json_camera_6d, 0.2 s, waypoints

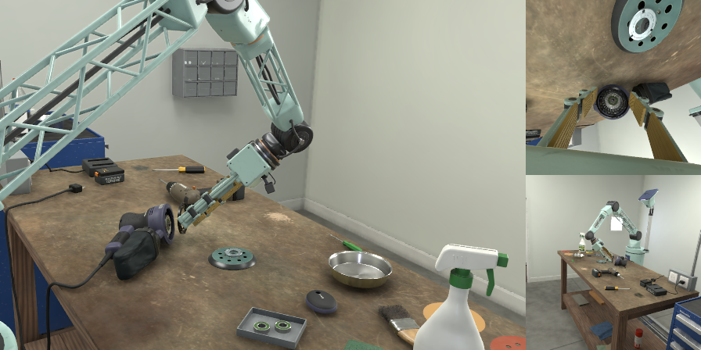R -181 109 1383, -75 65 9, -14 -3 -99, 81. Base. Camera 579, 5 -96 -28
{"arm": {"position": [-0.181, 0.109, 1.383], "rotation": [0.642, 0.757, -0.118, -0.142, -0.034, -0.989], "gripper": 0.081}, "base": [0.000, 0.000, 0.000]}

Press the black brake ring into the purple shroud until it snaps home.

{"arm": {"position": [-0.193, 0.119, 1.385], "rotation": [0.656, 0.752, -0.059, -0.074, -0.014, -0.997], "gripper": 0.075}, "base": [0.000, 0.000, 0.000]}
